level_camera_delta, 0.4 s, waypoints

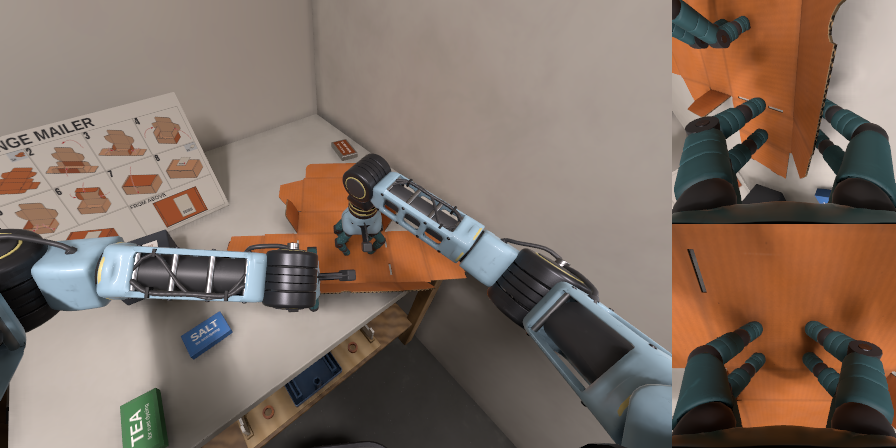R 53 550 429, -1 100 10, -100 -1 -8, 40, tips 19 -28 131, 19 28 131, -19 28 131, -19 -28 131. L -62 502 306, -3 85 53, 5 53 -85, 45, tips 18 36 131, 19 -25 130, -19 -25 130, -19 36 131. Base. Head -6 48. Camera 569, 0 74 67, 100 0 0

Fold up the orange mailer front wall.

R501509499501500500502t501499501i500500501m500500500r500500500 L496491558500500500455t500478495i500528490m500527490r500468491 B500500500 E500500
